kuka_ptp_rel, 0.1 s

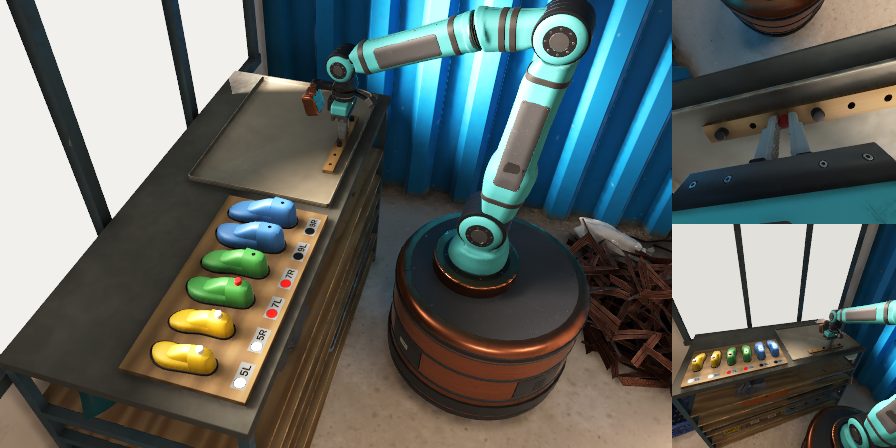R joints 4 -10 126 0 64 -8, 513 -35 30, 0 0 -100, -6 100 0, 14. Camera 61 1299 1025, 24 -68 -70, -94 -34 1

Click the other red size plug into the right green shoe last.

PTP_REL {A1 -1.14, A2 -0.52, A3 -1.07, A4 0.00, A5 1.59, A6 1.14}
GRIP(0.4)
